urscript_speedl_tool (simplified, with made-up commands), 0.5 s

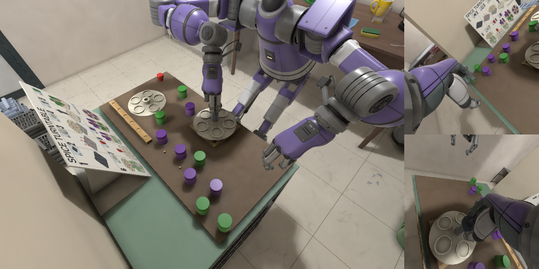R 33 508 537, 1 100 1, -10 1 -100, 41, tips 14 19 124, 24 74 125, 6 75 125, -11 43 55. L 185 448 269, 0 100 0, 94 0 35, 49, tips 15 -14 124, 24 -79 125, 6 -79 125, -10 -40 66. Base. Camera 652, -2 79 62, 100 3 0

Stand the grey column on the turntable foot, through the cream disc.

right: speedl(in_tool([0.000, 0.000, 0.001, 0.00, 0.02, 2.03]), a=5)
right: rq_move(186)
right: set_thumb([0.003, 0.000, 0.001])
right: set_index([0.000, 0.000, 0.000])
right: set_middle([0.000, -0.002, -0.001])
right: set_ring([0.000, 0.000, 0.000])
left: speedl(in_tool([0.000, 0.000, 0.000, 0.00, 0.00, 0.00]), a=5)
left: rq_move(124)
left: set_thumb([0.000, 0.000, 0.000])
left: set_index([0.000, 0.000, 0.000])
left: set_middle([0.000, 0.000, 0.000])
left: set_ring([0.000, 0.000, 0.000])
set_base([0.000, 0.000, 0.000])
